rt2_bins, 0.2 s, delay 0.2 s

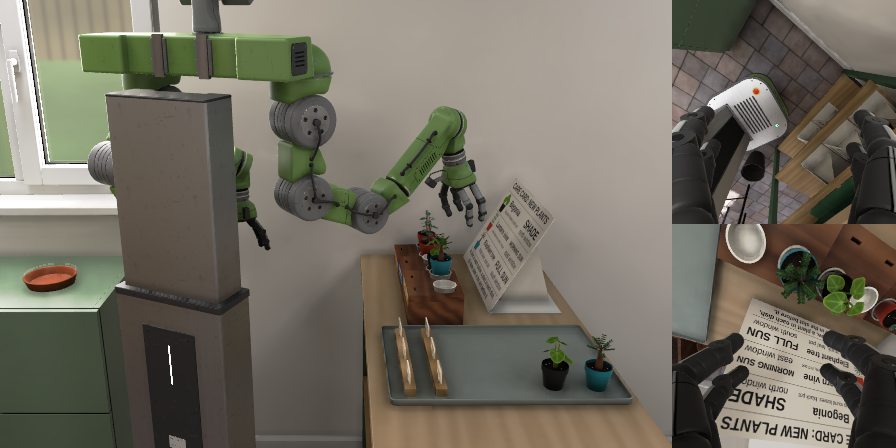R 480 -456 261, 22 -16 -96, 63 78 2, 74, tips 18 -45 146, 18 45 146, -18 45 147, -18 -45 146. L 340 150 117, 0 0 -100, 87 -49 0, 126, tips 18 74 147, 18 -74 147, -18 -74 147, -18 74 147. Base. Camera -1218 -906 797, 86 41 -31, 43 -90 -1

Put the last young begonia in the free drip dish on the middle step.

0 99 104 121 129 130 104 105 128 128 128 128 128 128 128 128 128 128 128 128 128 128 128 128 128 128 0 128 128 128 128 128 128 128 128 128 128 128 128 128 128 128
